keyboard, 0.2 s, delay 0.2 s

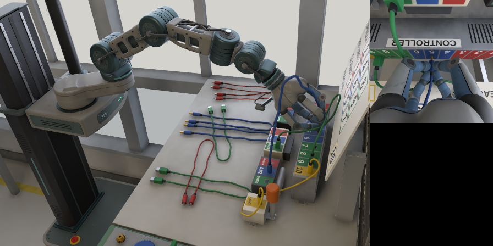R 291 651 837, 67 69 -28, 72 -51 47, 8, tips 0 -15 156, 17 0 156, 0 12 154, -11 0 153. Base. Camera 1634, -7 59 81, 99 12 0

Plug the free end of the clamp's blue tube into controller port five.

> f1 x8
